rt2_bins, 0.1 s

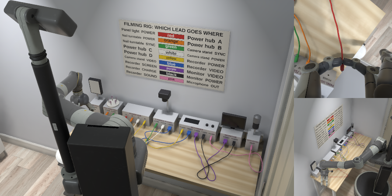R 620 399 83, 1 -1 -100, -24 97 -1, 0, tips 0 -14 158, 30 112 167, 0 9 160, -30 113 166. Base. Camera -809 -318 1312, 79 17 -59, 16 -99 -6

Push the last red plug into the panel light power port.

0 137 124 123 127 130 109 255 128 128 128 128 128 128 128 128 128 128 128 128 128 128 128
